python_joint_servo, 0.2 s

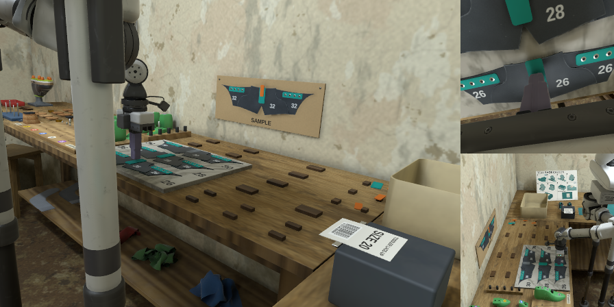R joints -104 106 108 144 94 67 -30, 466 167 38, 0 -1 -100, -15 -99 1, 0. Torso joints 636. Base. Camera -149 -526 280, 82 52 -24, 54 -84 6
arm.servo_j([-1.820, 1.852, 1.877, 2.520, 1.644, 1.163, -0.519])
arm.gripper.move(0.000)
torso.move(0.636)
base.move(0.000, 0.000, 0.000)

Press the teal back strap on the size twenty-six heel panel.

arm.servo_j([-1.813, 1.842, 1.898, 2.516, 1.667, 1.158, -0.526])
